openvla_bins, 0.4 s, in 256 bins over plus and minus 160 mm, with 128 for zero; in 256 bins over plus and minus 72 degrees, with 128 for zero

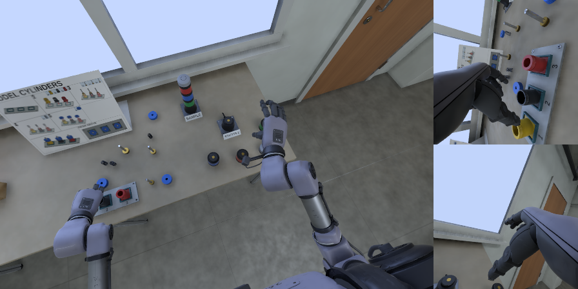R 150 -87 636, -13 -42 90, 24 -89 -38, 96, tips 15 -12 123, 26 105 124, 5 106 125, -16 106 122, -40 102 103. L -479 214 710, -56 19 80, -19 92 -35, 61, tips 15 -1 126, 25 -94 127, 5 -62 114, -11 -40 66, -27 -38 59. Base. Camera 1685, 0 -36 -93

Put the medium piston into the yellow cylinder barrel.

128 128 128 128 128 128 255 128 128 128 128 128 128 128 128 128 128 128 128 128 128 128 128 128 128 128 128 128 187 128 133 127 129 124 127 128 132 113 128 128 128 128 128 128 128 128 128
